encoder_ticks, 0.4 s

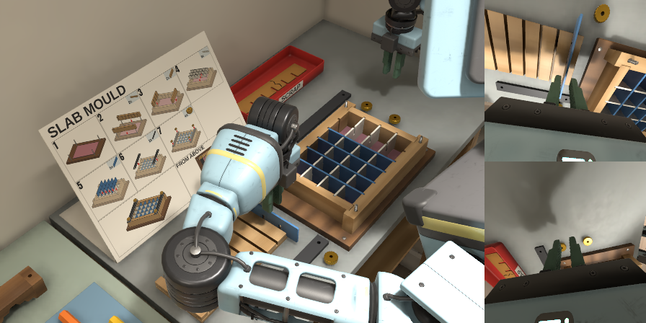R joints 122 46 -83 81 91 -99 -61, 585 -321 99, -1 0 -100, -99 -11 1, 17. L joints 123 40 -85 109 -85 96 -102, 480 171 84, 0 0 -100, 15 -99 0, 17. Torso joints 372. Base. Camera -92 717 971, 55 -46 -70, -66 -75 -2
3440,2574,1102,2973,3082,917,1354,17,3444,2505,1079,3287,1077,3139,883,17,372,0,0,2048

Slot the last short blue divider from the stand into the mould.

3440,2574,1102,2974,3082,916,1354,17,3428,2506,1071,3288,1059,3127,882,17,372,0,0,2048
